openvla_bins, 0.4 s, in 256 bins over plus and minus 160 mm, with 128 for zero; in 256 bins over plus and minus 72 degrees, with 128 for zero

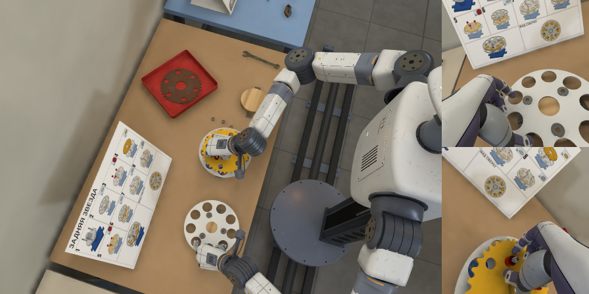R -14 34 1283, -2 28 96, -98 -19 3, 17, tips 15 25 125, 15 69 126, 6 44 73, -10 40 66, -21 39 59. L -39 334 1225, 1 1 100, 99 13 -1, 49, tips 15 -3 124, 15 -90 125, 6 -43 74, -10 -40 66, -22 -39 59. Base. Camera 1321, 4 -35 -94

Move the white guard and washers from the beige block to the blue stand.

128 127 99 126 127 126 92 128 115 128 127 141 128 128 127 128 128 128 128 128 128 128 128 128 128 128 128 128 129 128 128 128 128 128 128 128 128 128 128 128 128 128 128 128 128 128 128
